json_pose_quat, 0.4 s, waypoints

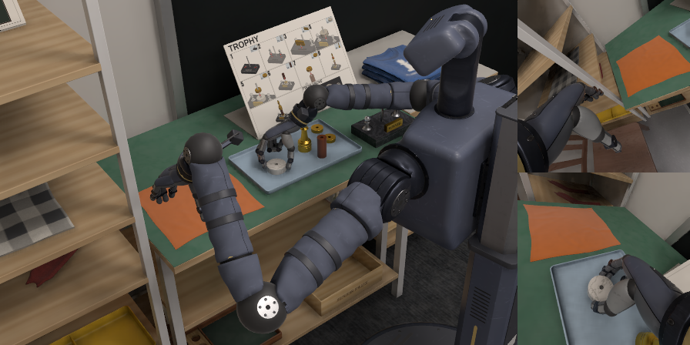R 572 13 802, -17 29 -94, 85 53 1, 51, tips 15 11 125, 24 77 126, 7 78 125, -10 40 66, -21 39 59. L 407 454 1009, 0 0 -100, -100 0 0, 96, tips 15 12 123, 21 -106 124, 4 -106 125, -13 -107 122, -28 -104 102. Base. Camera -546 1112 1918, 59 -55 -59, -71 -70 -6
{"right": {"position": [0.572, 0.013, 0.802], "rotation": [0.148, -0.479, -0.861, -0.085], "gripper": 0.051, "thumb": [0.015, 0.011, 0.125], "index": [0.024, 0.077, 0.126], "middle": [0.007, 0.078, 0.125], "ring": [-0.010, 0.040, 0.066], "little": [-0.021, 0.039, 0.059]}, "left": {"position": [0.407, 0.454, 1.009], "rotation": [0.000, -0.707, 0.707, 0.000], "gripper": 0.096, "thumb": [0.015, 0.012, 0.123], "index": [0.021, -0.106, 0.124], "middle": [0.004, -0.106, 0.125], "ring": [-0.013, -0.107, 0.122], "little": [-0.028, -0.104, 0.102]}, "base": [0.000, 0.000, 0.000]}

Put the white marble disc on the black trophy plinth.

{"right": {"position": [0.572, 0.013, 0.806], "gripper": 0.034, "thumb": [0.016, 0.036, 0.121], "index": [0.023, 0.064, 0.124], "middle": [0.006, 0.066, 0.122], "ring": [-0.010, 0.040, 0.061], "little": [-0.020, 0.040, 0.056]}}
